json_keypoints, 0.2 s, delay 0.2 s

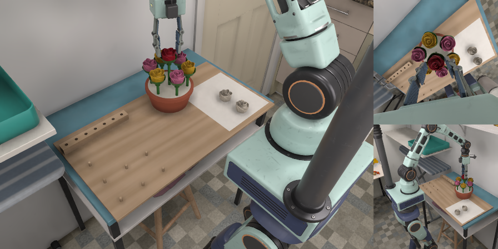R 543 -44 1019, 0 -1 -100, -37 -93 1, 56. Base. Camera -146 531 1586, 50 -49 -72, -67 -74 3
{"arm": {"points": [543.7, -43.0, 1139.5, 557.2, -8.7, 1019.1, 529.2, -79.2, 1019.8]}, "base": [0.0, 0.0, 0.000]}

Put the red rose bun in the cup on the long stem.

{"arm": {"points": [529.8, -43.0, 1189.2, 550.7, 9.8, 1068.7, 507.9, -97.8, 1069.7]}, "base": [-0.1, 0.0, 0.000]}
